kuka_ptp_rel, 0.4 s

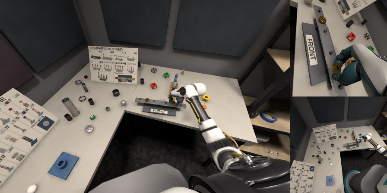R joints 14 30 88 44 -68 -23, 504 -380 84, -1 0 -100, 93 36 -1, 20, tips 14 29 124, 24 64 125, 6 64 125, -10 41 58, -22 40 53. Torso joints 435. Base. Head -18 48. Camera 68 -30 736, 63 -20 -75, -31 -95 0

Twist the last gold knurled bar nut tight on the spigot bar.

PTP_REL {A1 -0.04, A2 -12.80, A3 0.31, A4 -39.77, A5 -4.02, A6 44.97}
GRIP(5.2)
SET_ring({ring_x 0.1, ring_y 0.7, ring_z -1.4})
SET_little({little_x -0.4, little_y 0.8, little_z -1.7})
